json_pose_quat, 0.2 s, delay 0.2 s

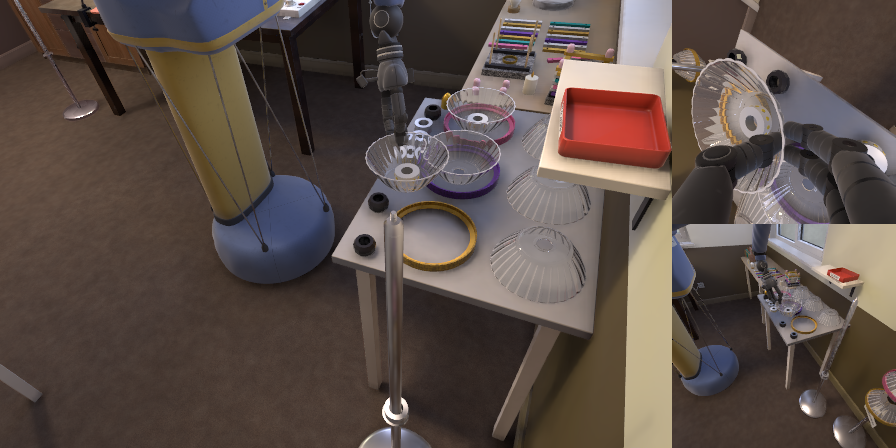R 705 -163 876, 31 -41 -85, -50 69 -52, 0, tips 0 -10 176, 15 7 178, -15 8 178. Base. Camera 1082 -972 1500, -42 56 -71, 85 51 -10
{"arm": {"position": [0.705, -0.163, 0.876], "rotation": [0.089, -0.297, 0.916, -0.255], "gripper": 0.000, "thumb": [0.000, -0.010, 0.176], "index": [0.015, 0.007, 0.178], "middle": [-0.015, 0.008, 0.178]}, "base": [0.000, 0.000, 0.000]}

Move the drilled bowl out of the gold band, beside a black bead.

{"arm": {"position": [0.632, -0.118, 0.857], "rotation": [0.085, -0.296, 0.916, -0.255], "thumb": [0.000, 0.016, 0.160], "index": [0.015, -0.014, 0.167], "middle": [-0.015, -0.014, 0.166]}}
